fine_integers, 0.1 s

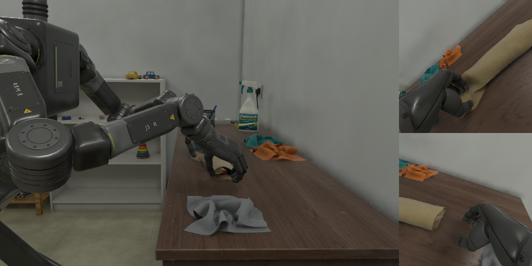R 530 -155 853, 0 42 -91, 100 -1 0, 40, tips 15 20 124, 21 75 126, 4 75 125, -13 75 122, -27 77 109. L 484 179 818, 10 -1 -100, -100 1 -10, 27, tips 15 -27 124, 21 -69 125, 4 -69 125, -12 -67 122, -28 -68 110. Base. Camera 429 -964 1108, 5 98 -18, 100 -4 1
52994,-15471,85300,-19889,-19731,-4369,3993,1515,1968,12442,2092,7458,12559,422,7465,12503,-1292,7491,12186,-2735,7677,10904,48431,17925,81769,-21637,21836,-1130,2685,1507,-2679,12384,2084,-6858,12509,409,-6869,12497,-1232,-6708,12181,-2812,-6842,10974,0,0,0

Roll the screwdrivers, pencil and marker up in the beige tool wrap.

52991,-15475,85306,-19885,-19727,-4366,3984,1527,1937,12447,2096,7393,12510,419,7420,12506,-1294,7472,12182,-2733,7660,10905,48923,17947,81763,-21985,22189,-286,4250,1507,-1579,12384,2084,-7458,12509,409,-7469,12497,-1253,-7266,12181,-2712,-7442,10874,1,-2,-1
